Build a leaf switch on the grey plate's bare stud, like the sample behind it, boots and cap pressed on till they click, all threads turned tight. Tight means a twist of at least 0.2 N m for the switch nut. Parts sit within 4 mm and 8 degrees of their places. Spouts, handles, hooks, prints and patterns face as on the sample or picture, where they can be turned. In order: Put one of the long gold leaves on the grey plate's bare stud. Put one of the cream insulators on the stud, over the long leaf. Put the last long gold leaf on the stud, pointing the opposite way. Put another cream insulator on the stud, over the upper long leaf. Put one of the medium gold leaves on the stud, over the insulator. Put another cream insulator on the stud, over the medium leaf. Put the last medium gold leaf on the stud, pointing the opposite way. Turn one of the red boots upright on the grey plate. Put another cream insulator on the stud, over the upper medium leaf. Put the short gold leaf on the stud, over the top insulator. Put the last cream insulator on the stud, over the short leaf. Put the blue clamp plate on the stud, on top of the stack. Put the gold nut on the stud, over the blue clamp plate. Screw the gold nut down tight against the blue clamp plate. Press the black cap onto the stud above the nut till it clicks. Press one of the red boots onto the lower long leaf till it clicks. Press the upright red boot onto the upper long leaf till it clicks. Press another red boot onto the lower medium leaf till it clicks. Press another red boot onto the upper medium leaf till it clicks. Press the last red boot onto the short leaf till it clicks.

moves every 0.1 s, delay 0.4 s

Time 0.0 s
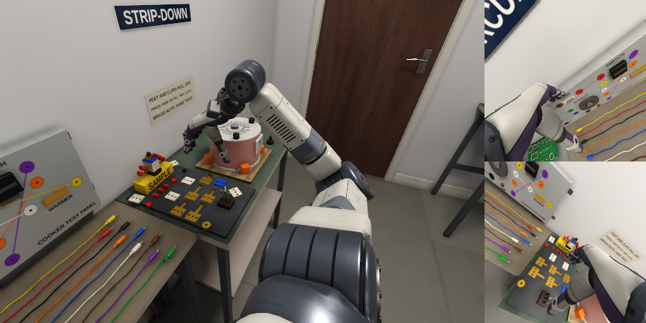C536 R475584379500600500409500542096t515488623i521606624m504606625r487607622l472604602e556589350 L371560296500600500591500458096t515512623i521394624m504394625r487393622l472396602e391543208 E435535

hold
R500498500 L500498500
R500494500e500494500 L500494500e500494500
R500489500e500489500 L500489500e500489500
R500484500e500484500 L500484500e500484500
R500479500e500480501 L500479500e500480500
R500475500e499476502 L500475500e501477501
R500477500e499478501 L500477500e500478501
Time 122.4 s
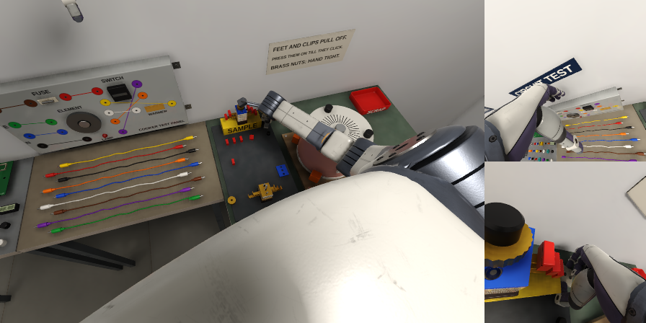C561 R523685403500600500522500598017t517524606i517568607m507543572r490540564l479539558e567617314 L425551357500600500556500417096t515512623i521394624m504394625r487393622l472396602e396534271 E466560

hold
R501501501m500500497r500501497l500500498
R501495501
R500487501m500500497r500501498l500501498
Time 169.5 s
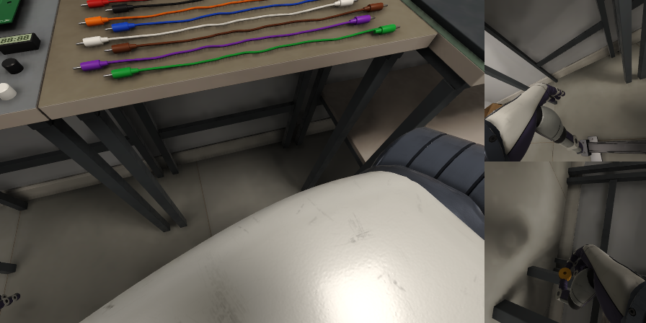C561 R565715327539565566414499552010t518529607i518563608m507545563r489543555l478542550e602607282 L381647236500600500556500417096t515512623i521394624m504394625r487393622l472396602e381543153 E466560

R500481500e500480499 L500481500e500480500
R500479499e501479500 L500479500e500479500
R500479499e501479501 L500479500e500479500
R500480500e500480500 L500480500e500480500
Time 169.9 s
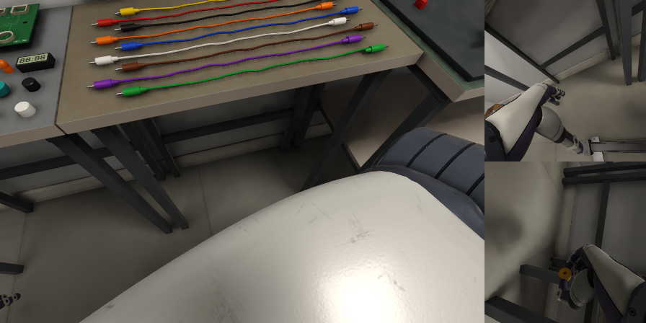C561 R565715327539565566414499552010t518529607i518563608m507545563r489543555l478542550e602607282 L381647236500600500556500417096t515512623i521394624m504394625r487393622l472396602e381544153 E466560

R500480501t499508496i502488494e500480500 L500480500e500481500
R500480500e500480500 L500481500e500481500
R500480500e500480500 L500481500e500480500
R500480500e500480500 L500480500e500480500
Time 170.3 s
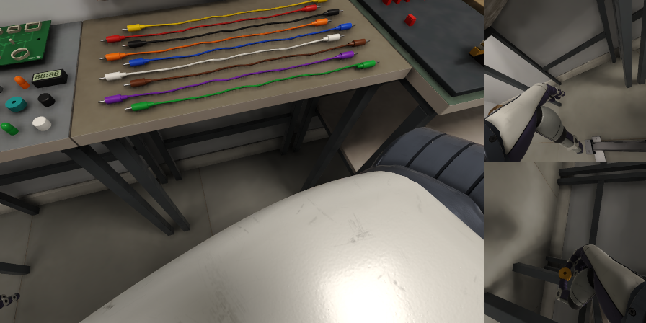C561 R565715327539565566414500552010t518529607i518563608m507545563r489543555l478542550e602607282 L381647236500600500556500417096t515512623i521394624m504394625r487393622l472396602e381543153 E466560

R500480500e500480500 L500480500e500480500
R500480500e500480500 L500480500e500480500
R500480500e500480500 L500480500e500480500
R500481500e500481500 L500481500e500480500
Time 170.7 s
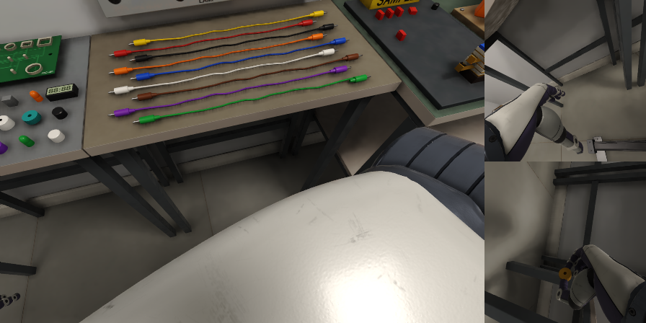C561 R565715327539565566414499552010t517529607i518563608m507545563r489543555l478542550e602607282 L381647236500600500556500417096t515512623i521394624m504394625r487393622l472396602e381543153 E466560

R500483500e499482500 L500482500e499482501
R500482500e499482500 L500482500e500482500
R500480500e500480500 L500480500e500481499
R500479500e500479500 L500480500e500480500
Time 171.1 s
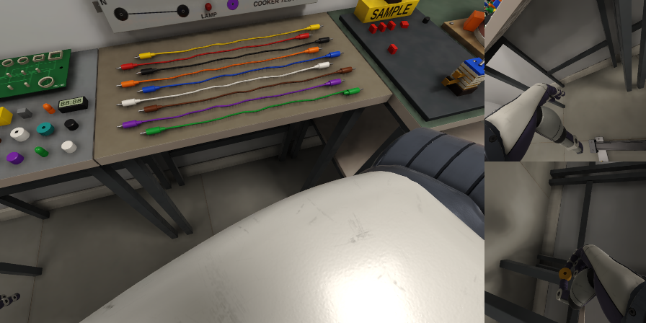C561 R565715327539565566414499552010t517529607i518563608m507545563r489543555l478542550e602607282 L381647236500600500556500417096t515512623i521394624m504394625r487393622l472396602e381543153 E466560

R500479500e500479500 L500480500e500479500
R500479500e500479500 L500479500e500479500
R500479500e500479500 L500478500e500478500
R500480500e500480500 L500480500e500479500
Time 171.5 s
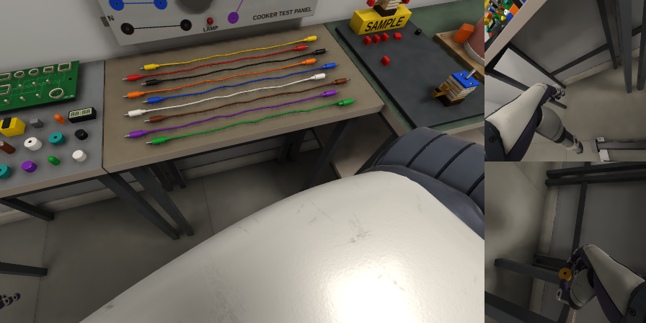C561 R565715327539565566414499552010t517529607i518563608m507545563r489543555l478542550e602608282 L381647236500600500556500417096t515512623i521394624m504394625r487393622l472396602e381545153 E466560

R500480500e500480500 L500480500e500480500
R500480500e500480499 L500481500e500480500
R500480500e500480499 L500481500e500480500
R500480500e500480500 L500480500e500480500
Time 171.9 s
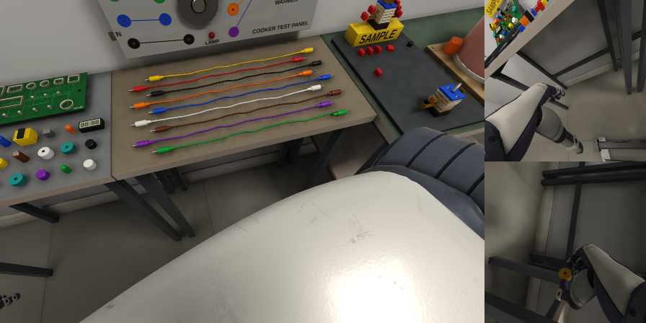C561 R565715327539565566414499552010t517529607i518563608m507545563r489543555l478542550e602607282 L381647236500600500556500417096t515512623i521394624m504394625r487393622l472396602e381543154 E466560

R500480500e500480501 L500480500e500480500
R500480500e500480500 L500480500e500480500
R500479500e500479500 L500479500e500479500
R500481499e499480500 L500481500e500480500
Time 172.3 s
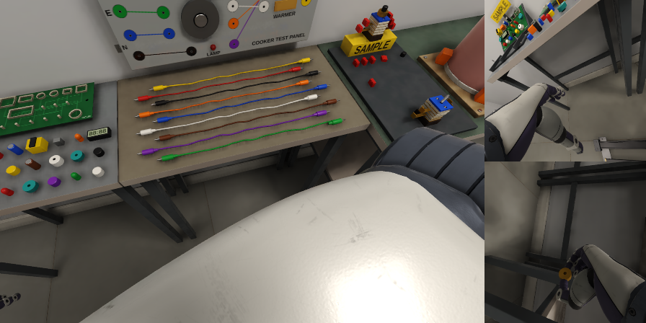C561 R565715327539565566414499552010t517529607i518563608m507545563r489543555l478542550e602607282 L381647236500600500556500417096t515512623i521394624m504394625r487393622l472396602e381544154 E466560

R500483500e498482499 L500483500e499481501
R500486500e496484499 L500486500e498484503
R500489500e497488499 L500489500e499487502
R500492500e499492500 L500493500e499492501
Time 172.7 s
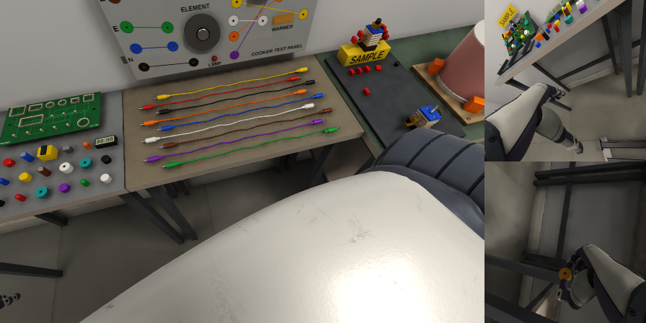C561 R565715327539565566414499552010t517529607i518563608m507545563r489543555l478542550e602608282 L381647236500600500556500417096t515512623i521394624m504394625r487393622l472396602e381545154 E466560

L500496500
hold
R500499500
hold
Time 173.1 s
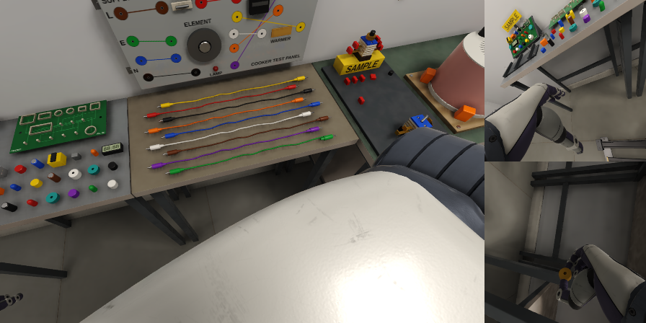C561 R565717327539565566414499552010t517529607i518563608m507545563r489543555l478542550e601609281 L381649236500600500556500417096t515512623i521394624m504394625r487393622l472396602e380546154 E466560

hold
hold
R500498500 L500498500
R500494500e500494500 L500495500e500494500
R500489500e500488500 L500489500e500488500
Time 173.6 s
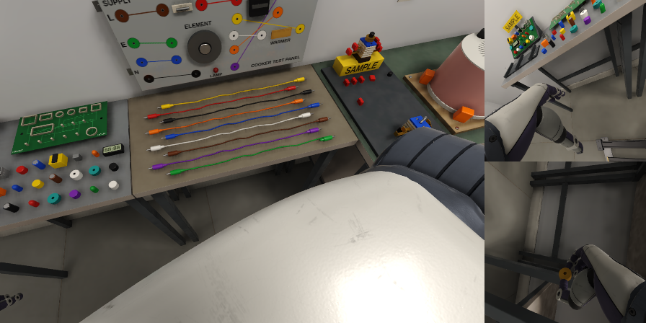C561 R565717327539565566414499552010t517529607i518563608m507545563r489543555l478542550e601609282 L381649236500600500556500417096t515512623i521394624m504394625r487393622l472396602e380546154 E466560

R500483500e500483500 L500483500e500483500
R500478500e501479500 L500478500e501479499
R500474500e503475501 L500474500e502476498
R500475500e503476501 L500475499e502476498
R500478500e501478500 L500478500e501478499
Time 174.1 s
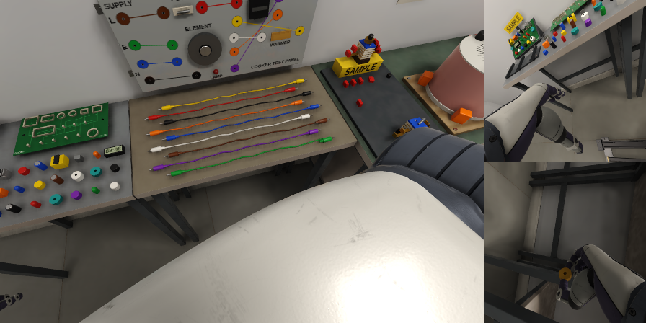C561 R565717327539565566414499552010t517529607i518563608m507545563r489543555l478542550e601608282 L381648236500600500556500417096t515512623i521394624m504394625r487393622l472396602e381544154 E466560

R500479500e500479500 L500479500e500479500
R499479500e500479500 L500479500e500479500
R499481500e499480500 L500481500e500480500
R500480500e499480500 L500480500e500480501
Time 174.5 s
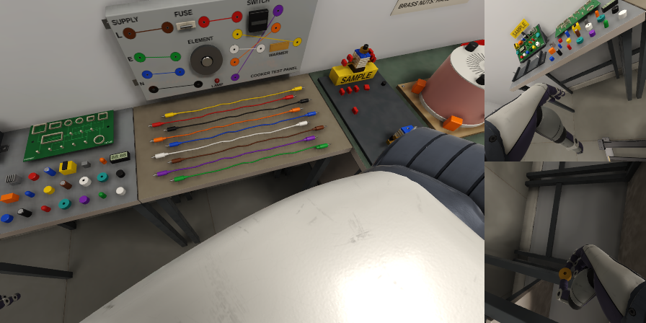C561 R565715327539565566414499552010t517529607i518563608m507545563r489543555l478542550e602607282 L381647235500600500556500417096t515512623i521394624m504394625r487393622l472396602e381543153 E466560

R500479500e500479499 L500479500e500479500
R500479500e501479500 L500479500e500479500
R500481499e500481500 L500481500e500480500
R500480500e500480500 L500481500e500480500
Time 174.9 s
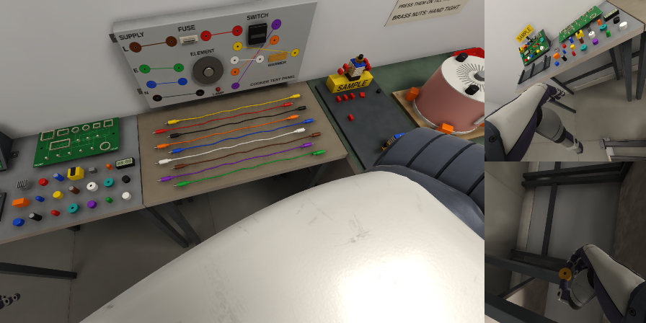C561 R565715327539565566414499552010t517529607i518563608m507545563r489543555l478542550e602607282 L381647236500600500556500417096t515512623i521394624m504394625r487393622l472396602e381544154 E466560

R500479500e500479500 L500480500e500480500
R500479500e500479500 L500479500e500479500
R500479500e500479500 L500479500e500479500
R500479500e500479500 L500479500e500479500
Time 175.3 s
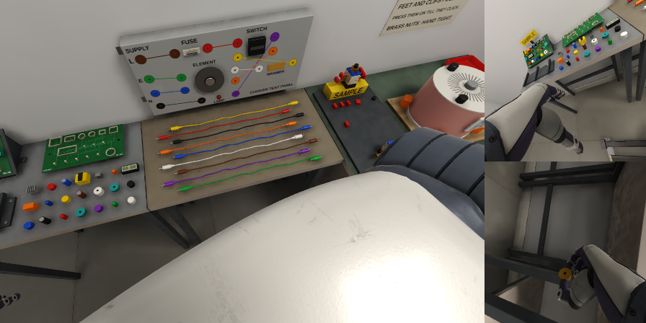C561 R565715327539565566414499552010t517529607i518563608m507545563r489543555l478542550e602607282 L381647235500600500556500417096t515512623i521394624m504394625r487393622l472396602e381544154 E466560

R500481500e499480500 L500481500e500480501
R500485500e497483499 L500485500e498483502
R500490500e496488499 L500490500e498488502
hold
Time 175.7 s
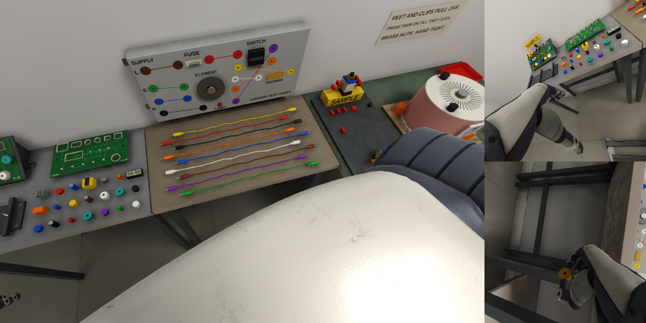C561 R565715327539565566414499552010t517529607i518563608m507545563r489543555l478542550e602607282 L381647236500600500556500417096t515512623i521394624m504394625r487393622l472396602e381544154 E466560

L500499500
R500499500
hold
hold
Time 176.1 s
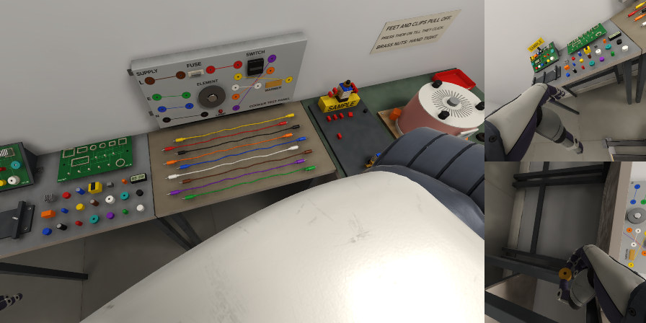C561 R565717327539565566414499552010t517529607i518563608m507545563r489543555l478542550e601609281 L381649236500600500556500417096t515512623i521394624m504394625r487393622l472396602e380546154 E466560

R499493499
R498486498
R497478498
R496470496
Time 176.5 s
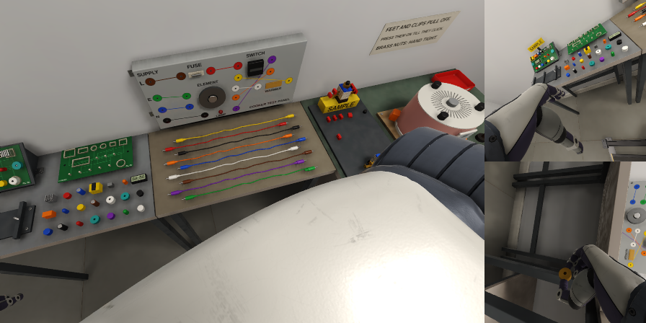C561 R565717327539565566414499552010t517529607i518563608m507545563r489543555l478542550e601609282 L381649235500600500556500417096t515512623i521394624m504394625r487393622l472396602e381546154 E466560

R496461495
R495456495
R494452495498501501500
R494451495495503503500
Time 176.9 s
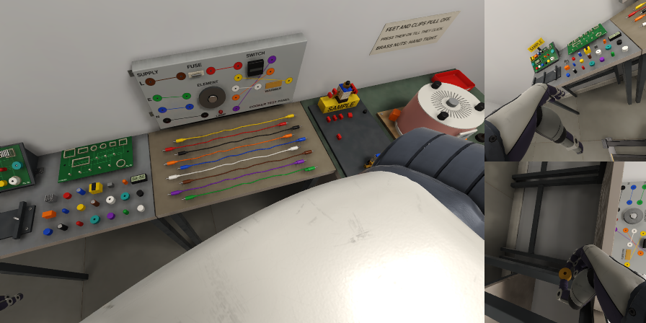C561 R564710326539565565414500552010t517529607i518563608m507545563r489543555l478542550e606603283 L381649236500600500556500417096t515512623i521394624m504394625r487393622l472396602e381546154 E466560

R493451497491507506500
R490451500487511510500
R486452502484513513500
R482454504483514514500
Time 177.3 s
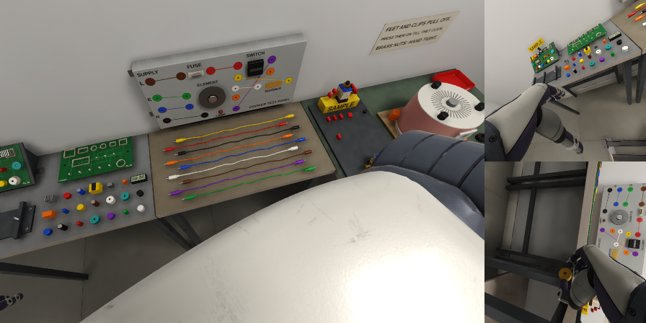C561 R561688323539568562416500553010t517529607i518563608m507545563r489543555l478542550e614589288 L381649236500600500556500417096t515512623i521394624m504394625r487393622l472396602e381546154 E466560

R476457507484514515500
R471462510485513515500
R467468513485513516500
R464473516486514517500
